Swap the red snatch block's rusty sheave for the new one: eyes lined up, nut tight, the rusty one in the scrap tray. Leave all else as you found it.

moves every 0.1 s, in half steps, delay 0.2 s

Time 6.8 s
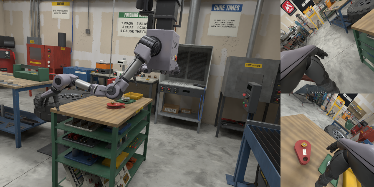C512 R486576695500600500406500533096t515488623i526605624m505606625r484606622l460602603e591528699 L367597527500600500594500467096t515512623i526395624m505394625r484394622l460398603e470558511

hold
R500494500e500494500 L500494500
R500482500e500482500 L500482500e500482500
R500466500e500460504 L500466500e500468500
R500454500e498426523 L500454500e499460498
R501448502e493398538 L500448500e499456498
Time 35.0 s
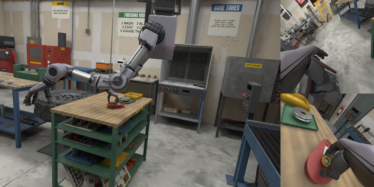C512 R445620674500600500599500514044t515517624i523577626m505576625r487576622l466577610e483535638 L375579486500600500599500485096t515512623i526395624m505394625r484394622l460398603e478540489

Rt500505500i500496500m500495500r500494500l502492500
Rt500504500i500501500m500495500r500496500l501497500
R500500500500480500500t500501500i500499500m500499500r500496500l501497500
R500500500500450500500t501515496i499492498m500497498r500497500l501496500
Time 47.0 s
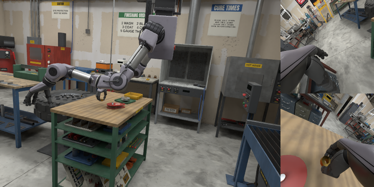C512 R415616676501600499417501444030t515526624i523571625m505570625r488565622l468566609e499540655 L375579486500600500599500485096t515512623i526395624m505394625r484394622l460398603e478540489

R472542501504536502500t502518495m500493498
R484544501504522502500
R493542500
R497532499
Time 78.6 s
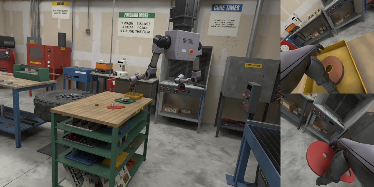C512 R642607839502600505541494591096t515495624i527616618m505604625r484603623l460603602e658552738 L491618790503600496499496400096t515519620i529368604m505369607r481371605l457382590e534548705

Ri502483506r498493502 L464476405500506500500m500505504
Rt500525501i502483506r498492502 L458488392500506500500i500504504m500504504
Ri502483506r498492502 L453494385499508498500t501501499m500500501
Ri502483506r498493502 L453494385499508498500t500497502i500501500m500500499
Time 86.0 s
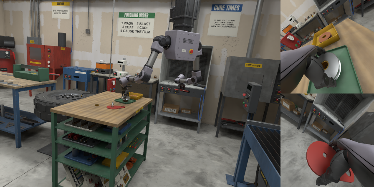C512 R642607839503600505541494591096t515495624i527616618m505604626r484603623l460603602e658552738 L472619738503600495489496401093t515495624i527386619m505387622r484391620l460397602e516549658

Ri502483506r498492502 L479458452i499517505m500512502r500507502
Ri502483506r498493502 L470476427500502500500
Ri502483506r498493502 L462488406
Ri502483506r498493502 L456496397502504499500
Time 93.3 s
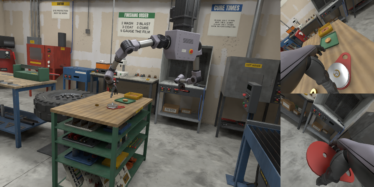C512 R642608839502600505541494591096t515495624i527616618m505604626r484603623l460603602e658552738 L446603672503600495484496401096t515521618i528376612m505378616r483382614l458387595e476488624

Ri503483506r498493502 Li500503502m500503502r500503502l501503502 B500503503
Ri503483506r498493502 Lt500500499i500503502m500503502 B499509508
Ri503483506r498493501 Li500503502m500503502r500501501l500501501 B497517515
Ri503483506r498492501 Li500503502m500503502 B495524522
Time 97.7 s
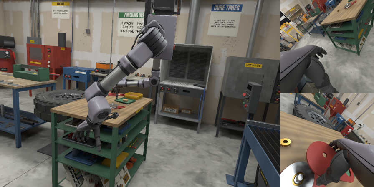C512 R449610689497600505453494588096t515495624i527616618m505604626r484603623l460603602e539553639 L458603435506600499567496426096t515520618i527387620m505385621r483386617l459390598e515488428

R509534440503500501500i503483506r498493502
R506526454i503483506r498493501
R506516468i503483506r498493501
R502506485i503483506r498493501
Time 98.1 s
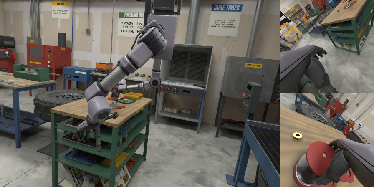C512 R450617676497600507454492588096t515495624i527616618m505604626r484603623l460603602e540554628 L458603435506600499567496426096t515520618i527387620m505385621r483386617l459390598e515488428

R500500496i503483506r498493502
Ri503483506r498493502
Ri503484506r498493502
Ri503484506r498493502
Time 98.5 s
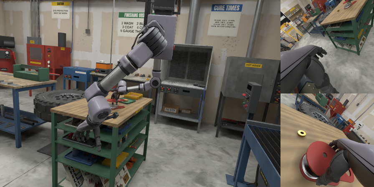C512 R451619674497600507454492588096t515495624i527616618m505604626r484603623l460603602e540554626 L458603435506600499567496426096t515520618i527387620m505385621r483386617l459390598e515488428

Ri503483506r498493502
Rt500523501i503483506r498493501
Ri503483506r498492501
Ri503483506r498493501
Ri503483506r498493502
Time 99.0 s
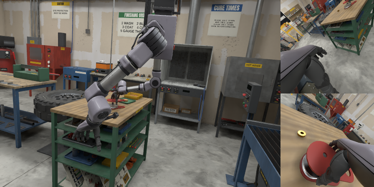C512 R451618674497600507454492588096t515495624i527616618m505604626r484603623l460603602e540554626 L458603435506600499567496426096t515520618i527387620m505385621r483386617l459390598e515488428

Ri503483506r498493502
R500500500t498523501i503483506r498493502
R500504500502502499500i503483506r498493501
R498512501i503483506r498493501
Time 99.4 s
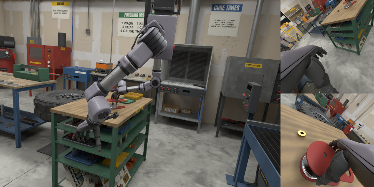C512 R451619674497600507454492588096t516495624i527616618m505604626r484603623l460603602e540554626 L458603435506600499567496426096t515520618i527387620m505385621r483386617l459390598e515488428

R498518501i503483506r498493501
R499522503502500499500i503483506r498493502
R501522502i503483506r498493502
R500522500i503483506r498493502
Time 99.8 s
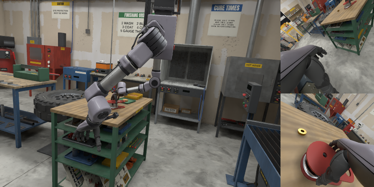C512 R451623675498600508454492589096t516495624i527616618m505604626r484603623l460603602e538554626 L458603435506600499567496426096t515520618i527387620m505385621r483386617l459390598e515488428

R500520500i503483506r498493501
R498514501i503483506r498493501
R498508501i503483506r498493501
R498504501i503483506r498493502
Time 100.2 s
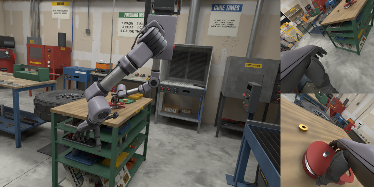C512 R451628674498600508454492589096t515495624i527616618m505604626r484603623l460603602e536554626 L458603435506600499567496426096t515520618i527387620m505385621r483386617l459390598e515488428

Ri503483506r498493502
Ri503484506r498493502
Ri503484506r498493502
R500500500t498521501i502485505m500483501r498494501
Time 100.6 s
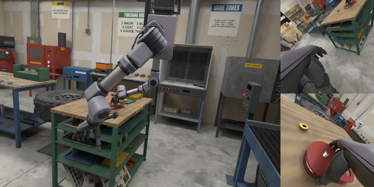C512 R451629674498600508454492589096t515495624i527617618m505604626r484603623l460603602e536554626 L458603435506600499567496426096t515520618i527387620m505385621r483386617l459390598e515488428

Rt499509501i501493503m500492501r499497501
Rt500499500i500500501m500500501r500500499
Ri500501500m500500501l500501499
Ri500499500m500499500r500501500
R499500503t500501500i500499499m500499499r500501500l500502499
R499500503t500500501i500501499m500500499r500502499l499503498
R498500504t500496500i501505496m500505497r499506497l499505496
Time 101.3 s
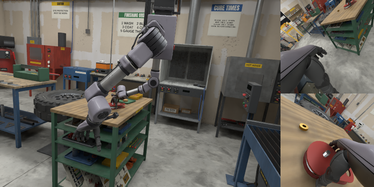C512 R451629675498600508454492589096t515492623i527619617m505607626r484605622l460604602e536554626 L458603435506600499567496426096t515520618i527387620m505385621r483386617l459390598e515488428

Rt500489496i501507494m500510494r499508495l498508494
R499500506t500484492i501508493m500513491r499511493l498510493
R499500506t500484491i501504496m500507495l499506495
R498500504t500494496i500501499m500502499r500504498l500501499
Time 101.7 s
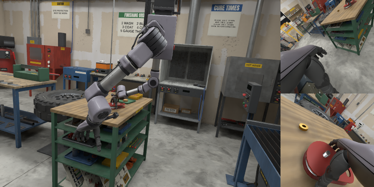C512 R450629675498600508454492589096t515484621i528624612m505614621r483612618l458611596e536554627 L458603435506600499567496426096t515520618i527387620m505385621r483386617l459390598e515488428

Rt500501500i500498502m500498502
R498500501i500497502
Ri500497503l500499500
Rt500501500i500497502
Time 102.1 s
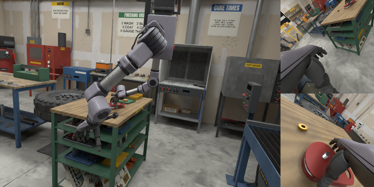C512 R450629676498600508454492589096t515475617i528626611m505618619r483617615l458612596e535554627 L458603435506600499567496426096t515520618i527387620m505385621r483386617l459390598e515488428

Ri500497502
Ri500497502
Ri500497502
Ri500497502
R502500499i500497502
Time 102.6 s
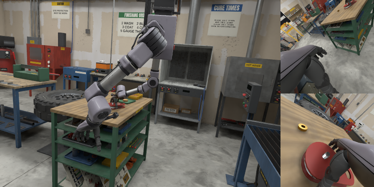C512 R450629676498600508454492589096t515476617i528620615m505617619r483617615l459609599e535554627 L458603435506600499567496426096t515520618i527387620m505385621r483386617l459390598e515488428

Ri500497502
Ri500498502
hold
Ri500499501
R500498500
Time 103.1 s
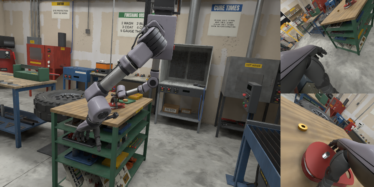C512 R450629676498600508454492589096t515477617i527617617m505617619r483617615l459609599e535554627 L458603435506600499567496426096t515520618i527387620m505385621r483386617l459390598e515488428

R500492500
R500482500
R500466500
R497452499500498500500
R490446499500492500500
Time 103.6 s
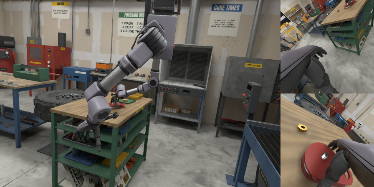C512 R450626676498600508454492589096t515477617i527617618m505617619r483617615l459609599e537554627 L458603435506600499567496426096t515520618i527387620m505385621r483386617l459390598e515488428

R483450499499486498500t500502501i500498502m500497502r500497502l502492505
R472464501499476498500t500506503i499494504m500494504r501494504l502489507
R463482502497468499500t500509504i499491505m500491505r501491505l502489506
R456492502497462499500t500509504i499489505m500490504r501490505l502492504
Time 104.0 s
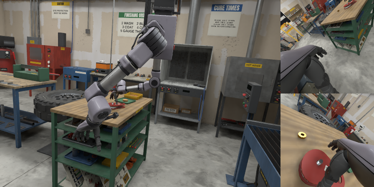C512 R447615676497600507448492585096t515477618i527616619m505616620r483616616l460603602e538554628 L458603435506600499567496426096t515520618i527387620m505385621r483386617l459390598e515488428

R453498501499458498500i499489504m500489503r501489503l502492503
R453502501499458498500i499490502m500489501r501489501l501498501
R453502501497458499500t500504501i499492501m500490500r501489500l501497501
R453500501497458499500t500506502i499492500m500490500r501490500l501496501
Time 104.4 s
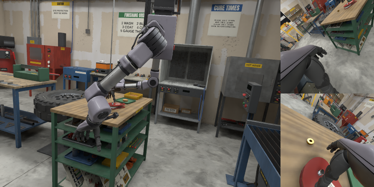C512 R438614676497600505425494566096t515487622i526602625m505603625r484603622l463591608e533554633 L458603435506600499567496426096t515520618i527387620m505385621r483386617l459390598e515488428

R452500502497456499500t500509501i499492500m500490500r501490500l502492502
R452502502499458498500t500509501i499490500m500489500r501490500l502493501
R452502502499458498500t500510500i499494500m500495500r500495500
R453500501499458498500t500510500i499494500m500495500r500495500
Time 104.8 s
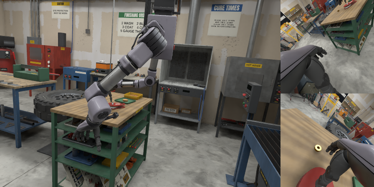C512 R427615676497600503408496539081t515495624i525591625m505590625r485589622l464586609e525552639 L458603435506600499567496426096t515520618i527387620m505385621r483386617l459390598e515488428

R453500501498458497500t500511500i500495500m500497500
R453502501498458497500t500506500m500497500
R455502500499460498500t500506500
R460502500501462497500t500506500i500497500m500498500
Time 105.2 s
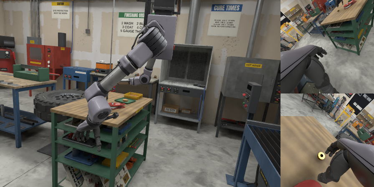C512 R417615676498600501400498508061t515507624i524583625m505583625r486583622l464583610e513549645 L458603435506600499567496426096t515520618i527387620m505385621r483386617l459390598e515488428

R465500501501468497500t500501500i500499500m500499500
R477498501500480500500t499500500
R488500500500488500500i500501500
R496502500
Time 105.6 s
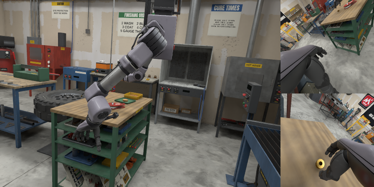C512 R409615676500600501402500482055t515512624i524581625m505582625r486583622l464583610e501543648 L458603435505600499567496426096t515520618i527387620m505385621r483386617l459390598e515488428

hold
R500500500
hold
hold
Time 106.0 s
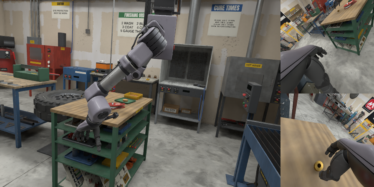C512 R408615676500600501402500479056t515511624i524582625m505582625r486583622l464583610e499543649 L458603435506600499567496426096t515520618i527387620m505385621r483386617l459390598e515488428

hold
hold
R500512500
R499524498
R499538498
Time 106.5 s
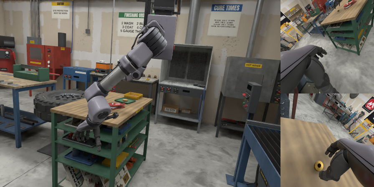C512 R408616676500600501402500479056t515511624i524582625m505582625r486583622l464583610e499542649 L458603435506600499567496426096t515520618i527387620m505385621r483386617l459390598e515488428

R497548499
R500548500
R498536501
R500524500
